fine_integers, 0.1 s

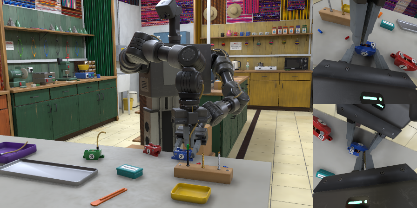R 666 -258 55, 0 0 -100, 19 98 0, 7. L 647 -267 19, 64 -66 -40, -72 -69 0, 54. Camera 1556 -756 347, -91 39 -15, 40 92 -2
66580,-25845,5465,3057,31242,-25,663,64690,-26666,1894,21323,-9096,14028,5437

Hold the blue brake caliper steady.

66608,-25770,5784,3057,31243,0,0,64661,-26654,1788,21349,-9091,13988,4443
